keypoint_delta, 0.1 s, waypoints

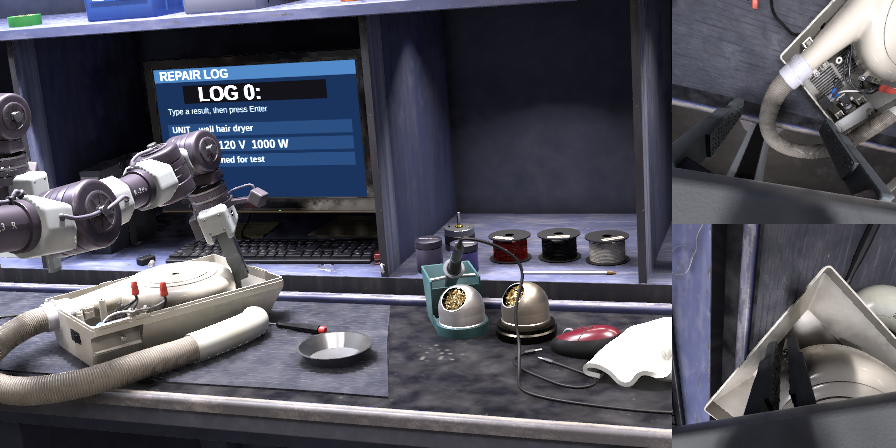R -205 527 1784, 25 97 3, 2 2 -100, 11. L -524 429 1653, 0 100 0, 93 0 -37, 104. Camera 1507, -2 24 97, 100 10 0

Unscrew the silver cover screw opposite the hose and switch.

R500500501499500504499500495 L500500500501499501501499501
